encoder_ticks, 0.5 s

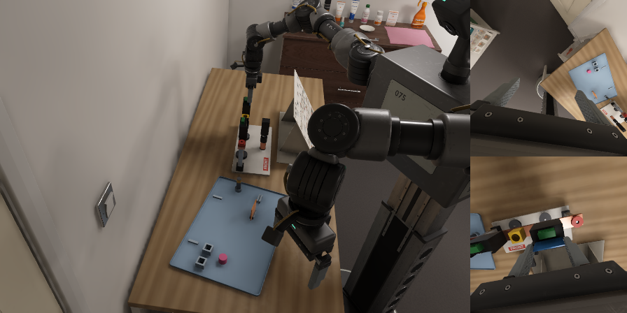R joints 77 105 -110 76 -58 11 -84, 149 -782 1028, 0 0 -100, -54 -84 0, 59. L joints 126 9 -127 72 -74 43 147, 608 177 1338, 0 0 -100, 0 -100 0, 110. Torso joints 937. Base. Camera 929 482 1952, -37 -65 -66, -89 46 5
2920,3238,792,2913,1385,2171,1096,59,3485,2154,601,2864,1210,2539,3717,110,937,0,0,2048

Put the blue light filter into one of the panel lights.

2919,3224,756,2903,1421,2181,1107,48,3485,2154,601,2863,1210,2539,3717,110,937,0,0,2048
